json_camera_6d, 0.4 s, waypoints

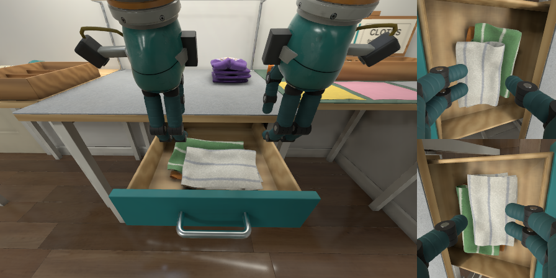R 109 -34 258, 1 54 84, -1 84 -54, 40, tips 0 -29 145, 12 28 146, -12 28 146. L -54 -34 261, 1 54 84, 1 -84 54, 40, tips 0 29 146, 12 -28 146, -12 -28 147. Base. Head 0 35. Camera 977, 0 -82 -57
{"right": {"position": [0.109, -0.034, 0.258], "rotation": [1.000, 0.007, -0.013, -0.013, 0.839, -0.544], "gripper": 0.040, "thumb": [0.000, -0.029, 0.145], "index": [0.012, 0.028, 0.146], "middle": [-0.012, 0.028, 0.146]}, "left": {"position": [-0.054, -0.034, 0.261], "rotation": [-1.000, -0.007, 0.011, 0.012, -0.843, 0.538], "gripper": 0.040, "thumb": [0.000, 0.029, 0.146], "index": [0.012, -0.028, 0.146], "middle": [-0.012, -0.028, 0.147]}, "base": [0.000, 0.000, 0.000], "head": [0.000, 0.612]}

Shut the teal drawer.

{"right": {"position": [0.109, -0.034, 0.258], "rotation": [1.000, 0.006, -0.013, -0.012, 0.839, -0.544], "gripper": 0.041, "thumb": [0.000, -0.030, 0.145], "index": [0.012, 0.028, 0.146], "middle": [-0.012, 0.028, 0.146]}, "left": {"position": [-0.054, -0.034, 0.261], "rotation": [-1.000, -0.007, 0.011, 0.012, -0.843, 0.538], "gripper": 0.041, "thumb": [0.000, 0.029, 0.146], "index": [0.012, -0.029, 0.146], "middle": [-0.012, -0.028, 0.147]}, "base": [-0.027, 0.000, 0.000], "head": [0.000, 0.611]}
